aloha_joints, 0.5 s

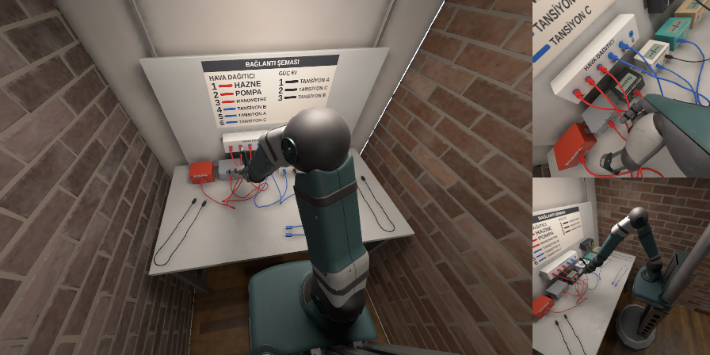R joints -22 24 124 -11 108, 574 241 203, 41 79 -46, 51 -62 -60, 42, tips 15 8 124, 15 86 125, 6 44 74. Torso joints 724. Base. Head -7 50. Camera 16 164 811, 64 -8 -77, -12 -99 0
[-0.389, 0.421, 2.171, -0.199, 1.877, 0.43, 0.015, 0.008, 0.124, 0.015, 0.086, 0.125, 0.006, 0.044, 0.074, 0.724, 0.000, 0.000, 0.000, -0.119, 0.874]

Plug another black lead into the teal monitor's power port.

[-0.466, 0.462, 2.079, -0.173, 1.155, 0.44, 0.015, 0.008, 0.124, 0.015, 0.086, 0.125, 0.006, 0.044, 0.074, 0.724, 0.000, 0.000, 0.000, -0.119, 0.875]
